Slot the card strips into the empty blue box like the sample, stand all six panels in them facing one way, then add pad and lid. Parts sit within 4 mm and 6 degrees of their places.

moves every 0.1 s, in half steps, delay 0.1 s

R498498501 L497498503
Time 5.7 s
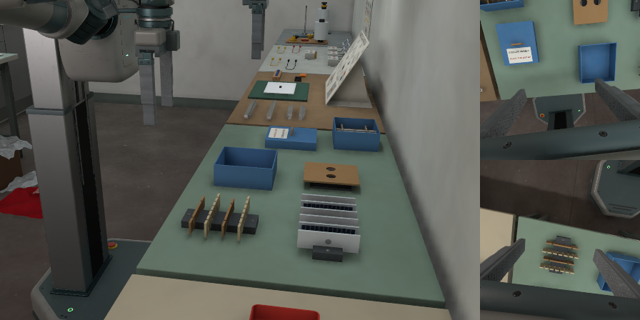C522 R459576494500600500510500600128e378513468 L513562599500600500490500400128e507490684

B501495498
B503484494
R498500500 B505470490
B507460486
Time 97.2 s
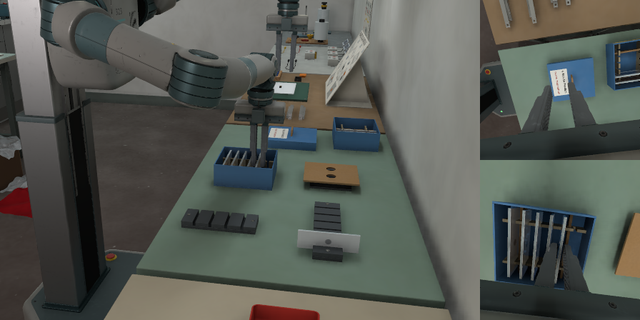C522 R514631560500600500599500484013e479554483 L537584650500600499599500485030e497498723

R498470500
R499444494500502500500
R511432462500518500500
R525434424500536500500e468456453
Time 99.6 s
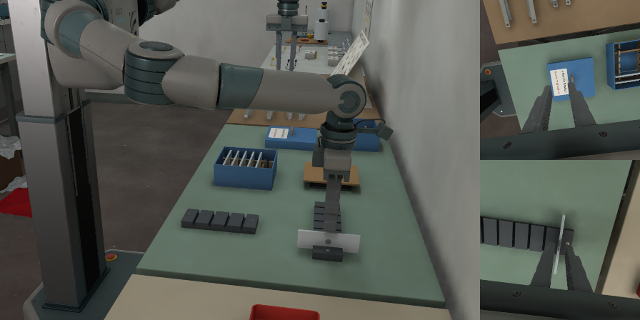C522 R547625467500600500484500401020e461547464 L537584649500600499599500485030e497498723

R500498502500500500500
hold
hold
hold
hold
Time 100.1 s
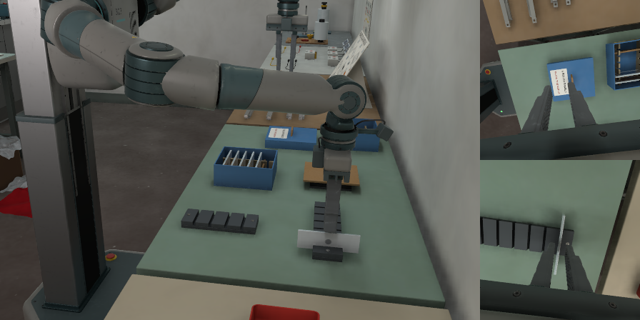C522 R547625467500600500484500401020e461548464 L537584649500600499599500485030e497498723

hold
hold
R497496503
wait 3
R498510501
R498522501
R497534503
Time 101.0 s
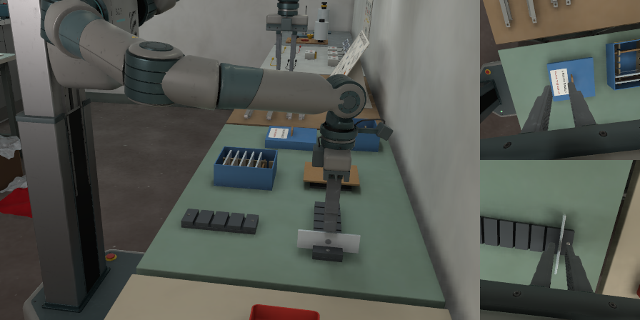C522 R547625467500600500484500401020e461548464 L537584649500600499599500485030e497498723

R497536503
R498528501
R498516501500500500480
hold
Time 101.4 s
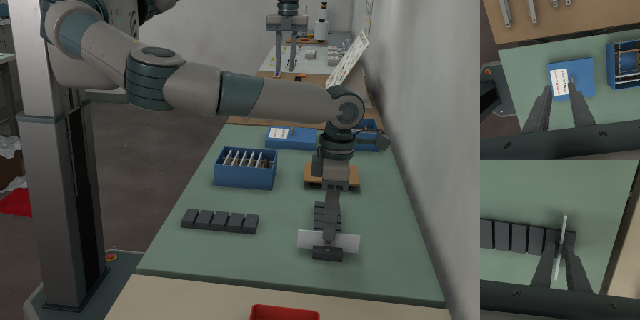C522 R547631467500600500484500401020e462550465 L537584649500600499599500485030e497498723

hold
hold
hold
R498488501
R498474501
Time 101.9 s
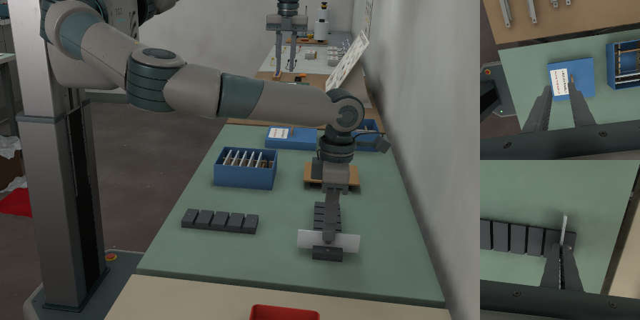C522 R547632467500600500484500401004e462551465 L537584649500600499599500485030e497498723

R498444501
R496416507500498500500
R488396534500484500500
R480392567500468500500
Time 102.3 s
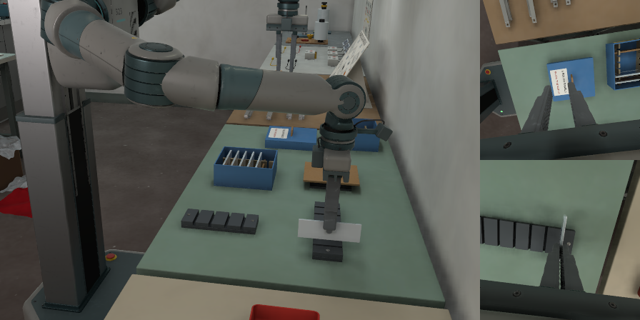C522 R546621468500600500486500401004e461546464 L537584649500600499599500485030e497498723

R465418609500446500500e492462490
R455452641500432500500
R448480662500422502500
R446494672501416502500
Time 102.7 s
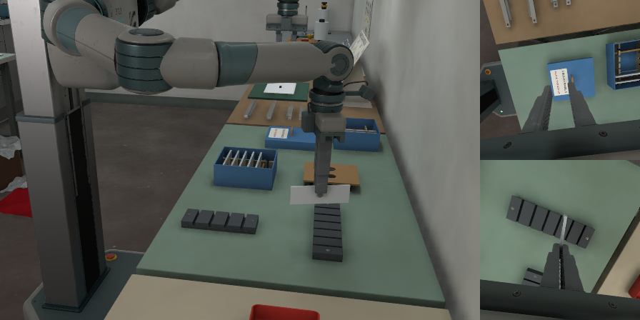C522 R542612484501600499513499401004e459541462 L537584649500600499599500485030e497498723

R445498676501414502500
R445500676501414502500
R443500677501414502500
R443500676501414502500e555504546
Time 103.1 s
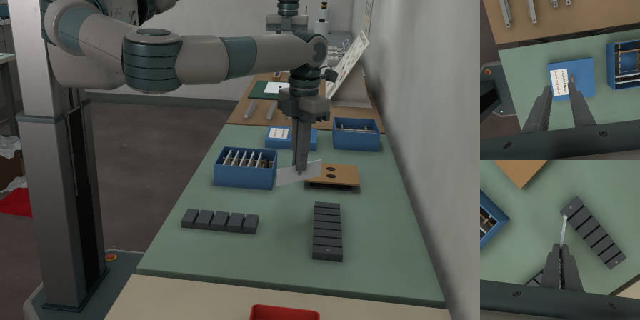C522 R533611514501600499560499420004e463542465 L537584650500600499599500485030e498498723

R443500676501414502500e561502554
R445500674502416500500e567504564
R447498668502418500500e569504570
R450500657502424500500e570506577
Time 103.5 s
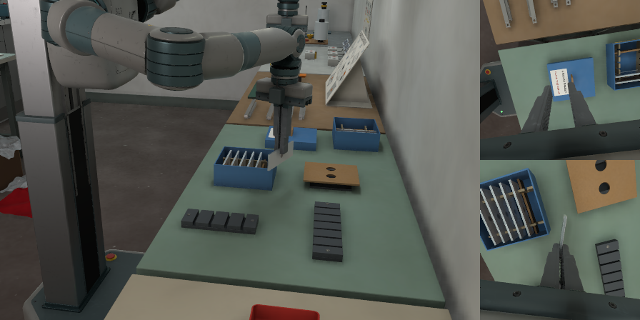C522 R526611538500600499587499451004e470542471 L537584650500600499599500485030e498498723

R460512624502440500500
R471526588500458500500
R482542549500476500500
R490550522
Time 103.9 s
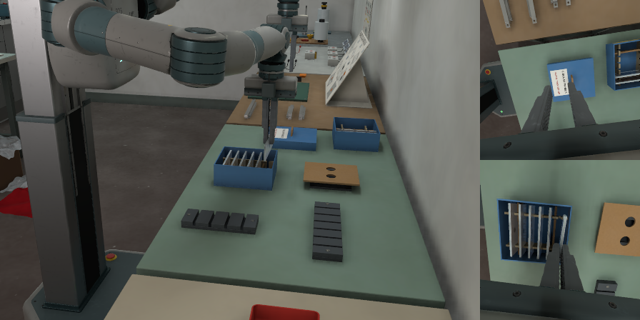C522 R520615558500600499598500482004e480544483 L537584650500600499599500485030e498498723

R496550507
R498544501
R498530500
hold
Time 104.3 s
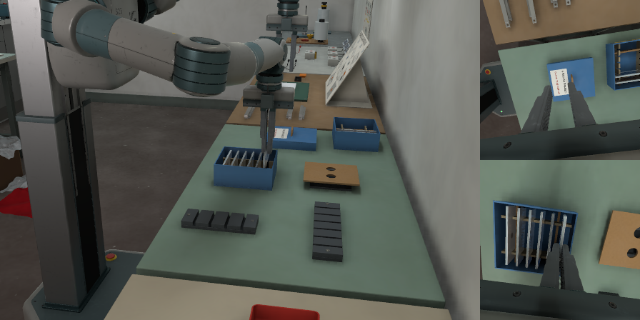C522 R519622559500600500599500484004e480548484 L537584650500600499599500485030e498498723

hold
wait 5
R497498497
hold
hold
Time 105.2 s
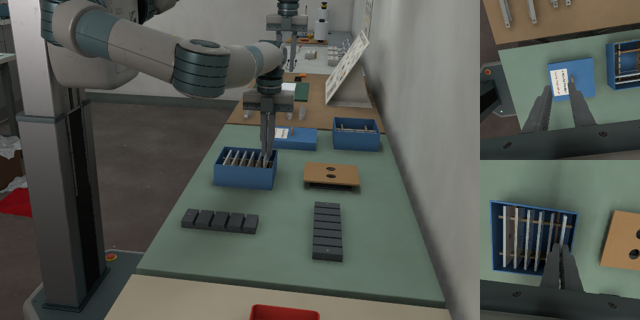C522 R519623559500600500599500484004e480549483 L537584650500600499599500485030e498498723

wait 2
R498500500
R498504500
R498510500502500500500
R498512500
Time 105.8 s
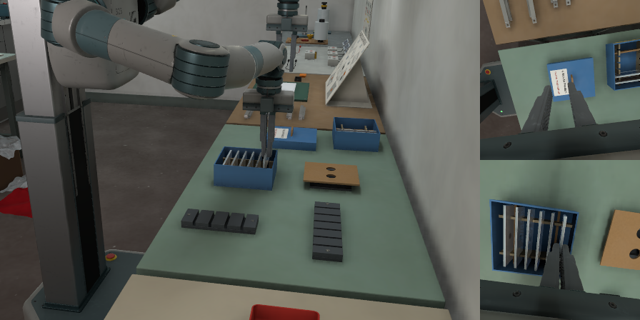C522 R519623558500600500599500483004e480549483 L537584650500600499599500485030e498498723

R498514500
R498512500
R498512500
R498512500
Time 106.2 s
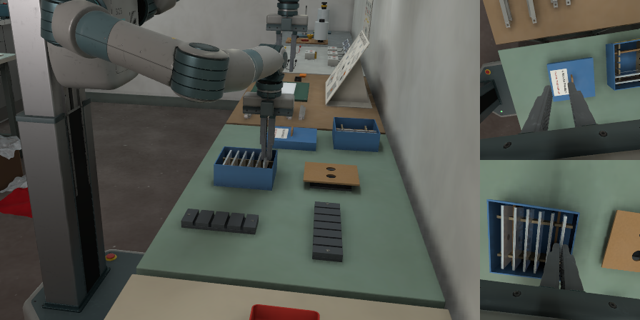C522 R519626558500600500599500483004e480551483 L537584650500600499599500485030e498498723

R498512500
R498514500
R498514500
R498514500
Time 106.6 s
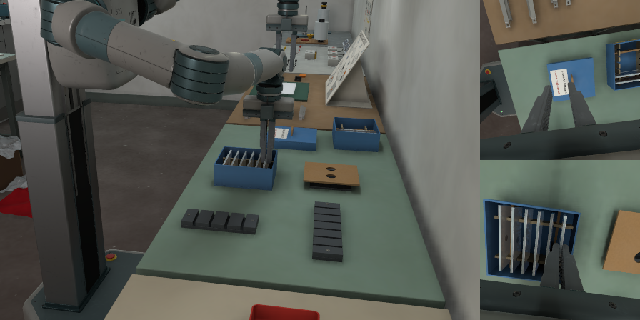C522 R519628558500600500599500484004e480552483 L537584650500600499599500485030e498498723

R498512500
R498510500
R498508500
hold
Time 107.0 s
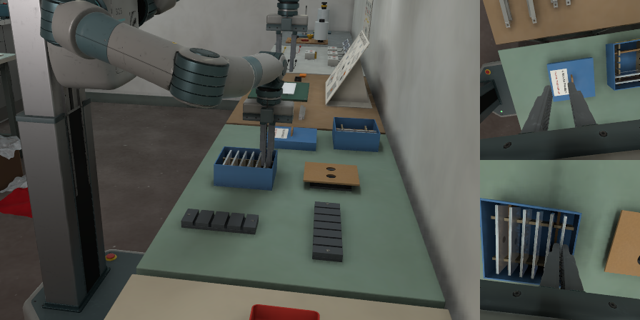C522 R519630558500600500599500484004e479553483 L537584650500600499599500485030e498498723

hold
hold
R498498500500500500500
hold
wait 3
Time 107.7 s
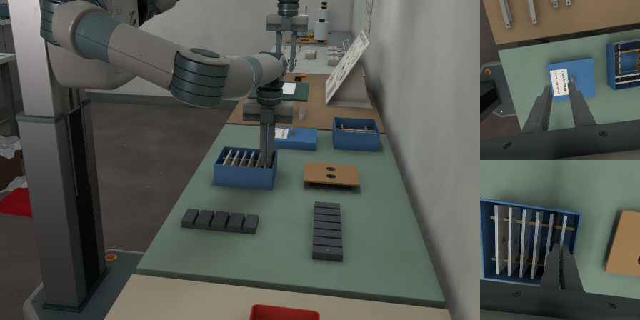C522 R519630558500600500599500484004e480554484 L537584650500600499599500485030e498498723

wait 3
R498498500500500500510
R498498500500500500509
hold
hold
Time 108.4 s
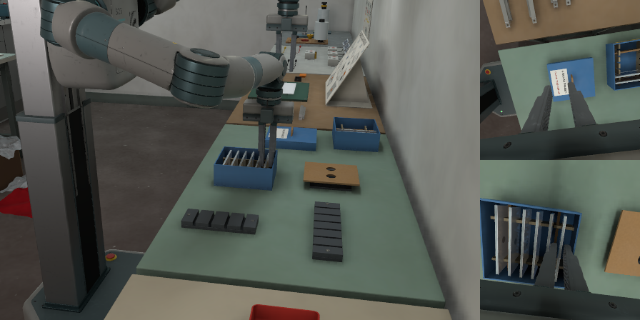C522 R519630558500600500599500483013e480554484 L537584650500600499599500485030e497498723

R498492500
R498470500
R504448499502508499500
R529436501505532497500
R558438500509562496500
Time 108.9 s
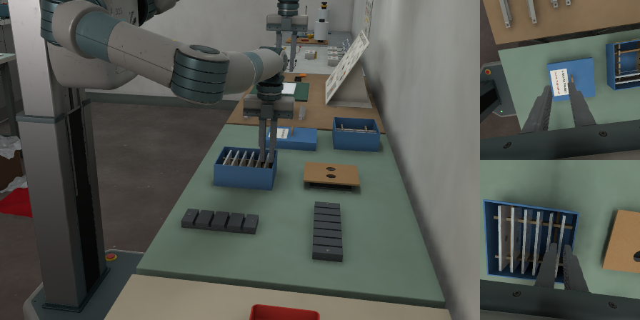C522 R520626558500600500598500482013e480552483 L537584650500600499599500485030e498498723

R586456500514588495500
R603476500516604492500
R614490499515612487500
R616496495514616485526
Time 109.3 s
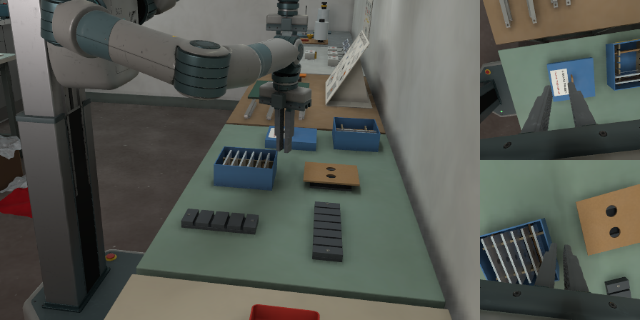C522 R535619559506600507575500434013e481550485 L537584650500600499599500485030e498498723

R619496494511618482500
R617498491509618480500
R609504491505610481500e531510551
R597516491502598482500e532512555
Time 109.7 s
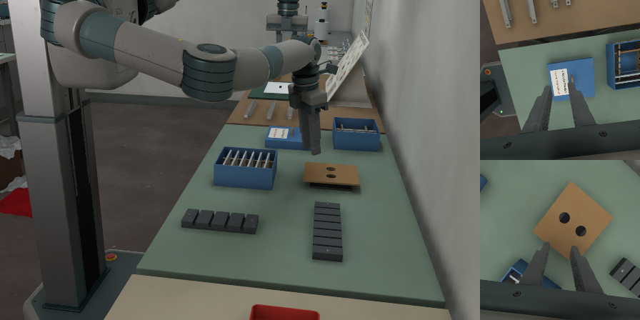C522 R554619557518598504521500402039e485553491 L537584650500600499599500485030e497498723

R574534493499574485500
R550552496499552487500
R526562496
R511556498499514494500
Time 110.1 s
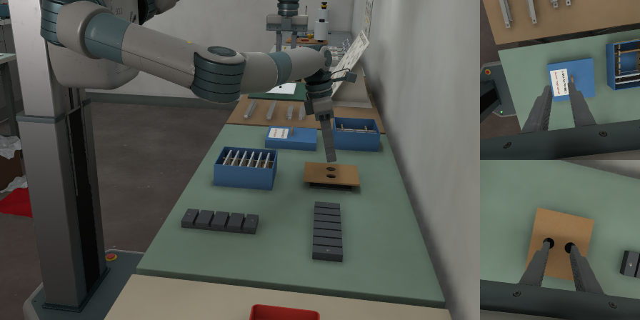C522 R563625557524597497488500401039e488555497 L537584650500600499599500485030e498498723

R502538499
hold
hold
R498500500500500500500
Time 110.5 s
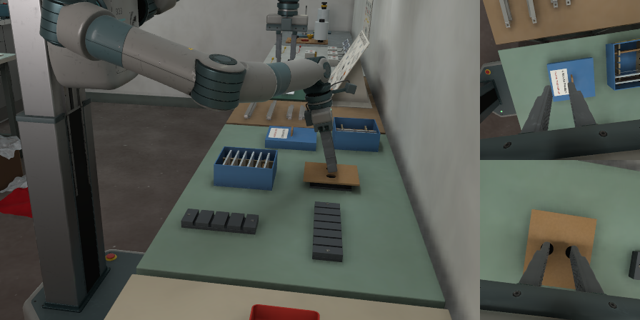C522 R564631557526597496484500401039e488559498 L537584650500600499599500485030e497498723

hold
hold
R498512500
R498522500
R498524500
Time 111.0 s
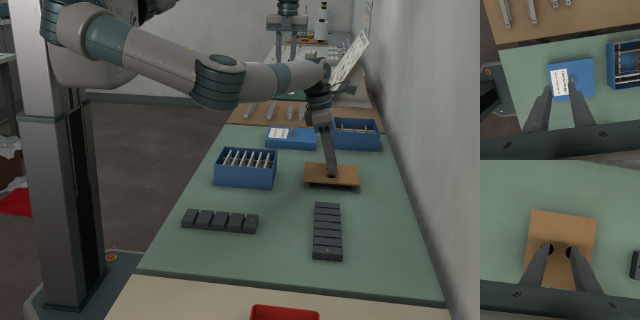C522 R564632557525597496485500401039e488560499 L537584650500600499599500485030e497498723

R499516498500500500480
hold
hold
hold
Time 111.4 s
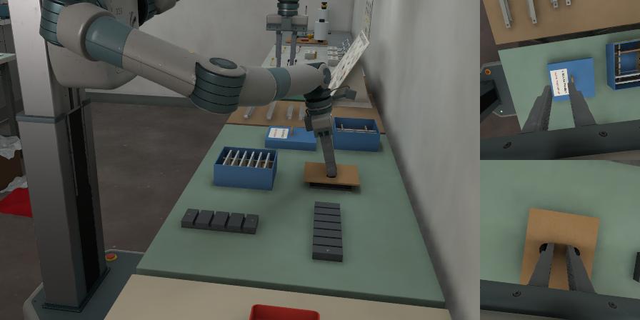C522 R565634557525597496484500401023e488561499 L537584650500600499599500485030e497498723

R496498499
R496492499500500500494
R498480500
R498456500
R492434500
R458420502
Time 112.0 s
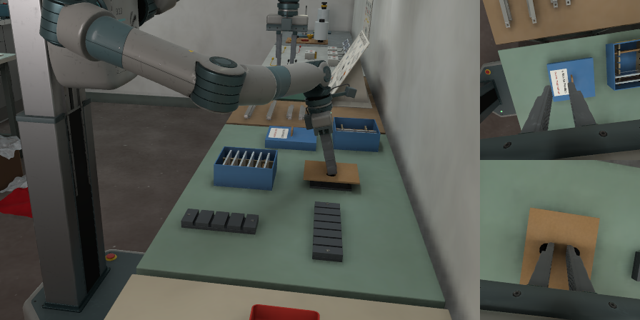C522 R564631557525597496484500401023e488558498 L537584650500600499599500485030e497498723

R417416504
R372436508
R339464510
R321486510e457502438
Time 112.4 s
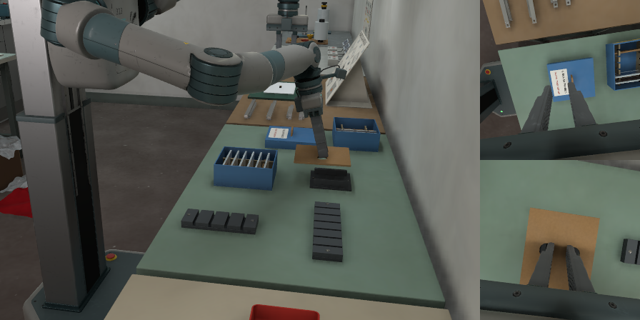C522 R555620557526596496484500401023e485554492 L537584650500600499599500485030e497498723

R312496510
R314500511
R324502511
R358508509
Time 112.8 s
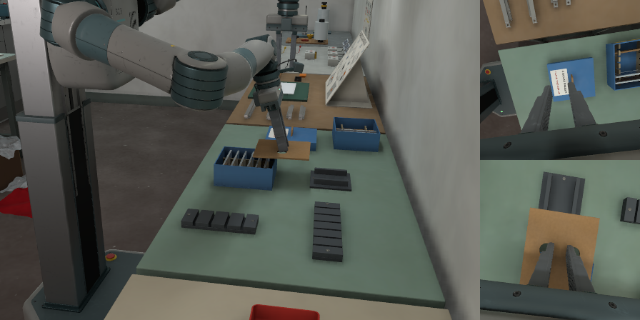C522 R527618559527596496485500401023e479555483 L537584650500600499599500485030e497498723

R395514508
R435524505
R465528502
R484522500
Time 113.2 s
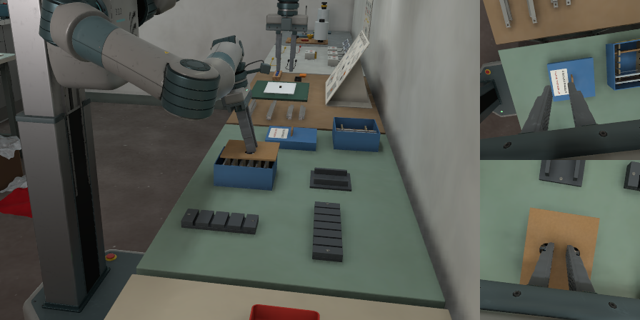C522 R508621561526597496485500401023e475560480 L537584650500600499599500485030e498498723

hold
hold
hold
R498500500
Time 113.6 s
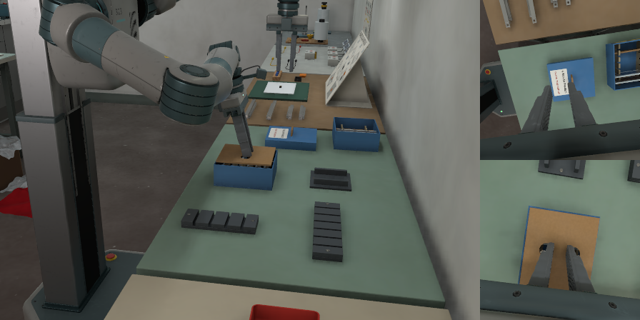C522 R507623561525597496484500401023e475561480 L537584650500600499599500485030e498498723

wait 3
R498500500
R498504501e500500500
R500508502
R500512502
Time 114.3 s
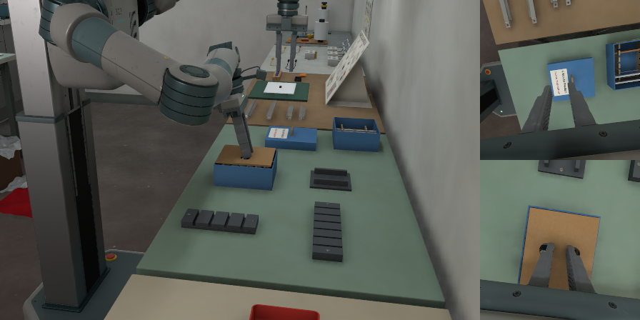C522 R507624561525597496484500401023e475561480 L537584650500600499599500485030e497498723

R498512500
R498510500
R498506500
R498504500
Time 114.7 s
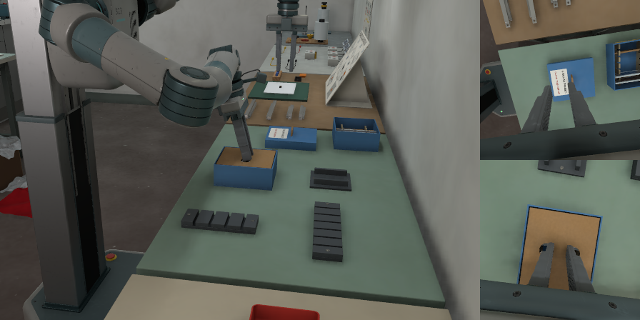C522 R507626561525597496484500401023e474562480 L537584650500600499599500485030e498498723

hold
hold
R498500500500500500515 L501512494
R498496500 L506530485
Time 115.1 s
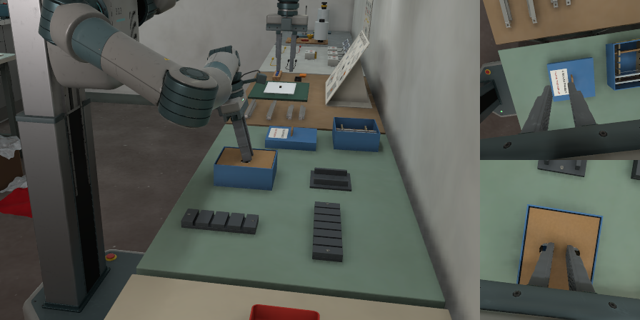C522 R507626561525597496484500401037e474562480 L537585650500600499599500485030e498498723

R498474500 L513562470
R498448493 L521592454
R491428461501500504500e482446463 L528616445e558554430
R485420418502500509500e450434428 L529626439500500498500
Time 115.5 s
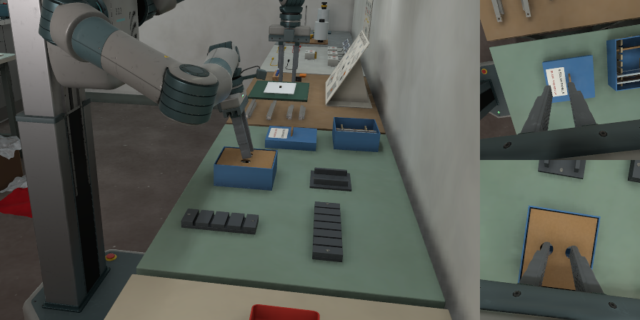C522 R507622560525597496484500401038e475561480 L540594645499600499599500485030e502501719

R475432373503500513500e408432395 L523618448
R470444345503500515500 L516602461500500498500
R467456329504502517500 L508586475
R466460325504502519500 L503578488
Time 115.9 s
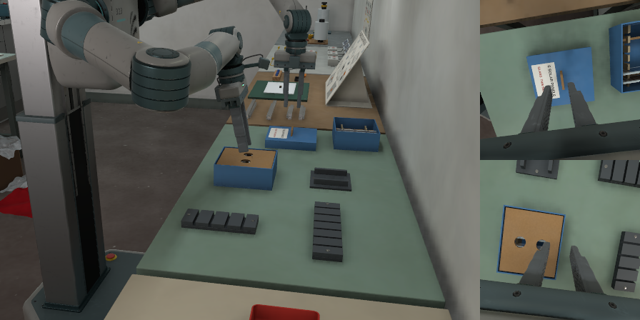C522 R504612541519598497485500401038e464551466 L544613637499600500599501485030e510510709

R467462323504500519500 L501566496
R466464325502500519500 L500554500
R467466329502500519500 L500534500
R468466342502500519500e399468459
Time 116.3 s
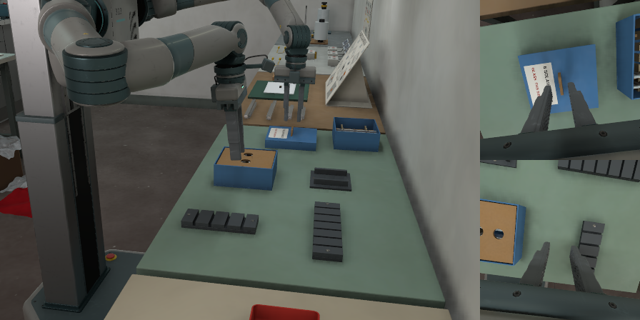C522 R499606513509600499484501401038e440544451 L544623636500600500599500485030e513517706

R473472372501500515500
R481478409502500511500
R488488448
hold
